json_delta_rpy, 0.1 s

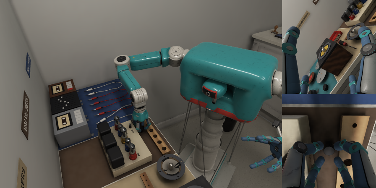R 411 -261 34, -1 0 -100, -34 94 1, 32, tips 0 -23 123, 21 0 123, 0 23 123, -21 0 123. L 376 256 197, 72 -69 -7, -69 -71 -11, 126, tips 0 73 123, 73 0 123, 0 -73 123, -73 0 123. Base. Camera 942 219 783, -61 -53 -59, -63 77 -5

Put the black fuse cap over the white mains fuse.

{"right": {"position": {"x": 0.1, "y": -0.1, "z": -2.8}, "grip": 0.21, "thumb": {"thumb_x": 0.0, "thumb_y": -3.6, "thumb_z": 2.0}, "index": {"index_x": 6.5, "index_y": 0.0, "index_z": 2.9}, "middle": {"middle_x": 0.0, "middle_y": 6.7, "middle_z": 2.9}, "ring": {"ring_x": -4.6, "ring_y": 0.0, "ring_z": 2.9}}}
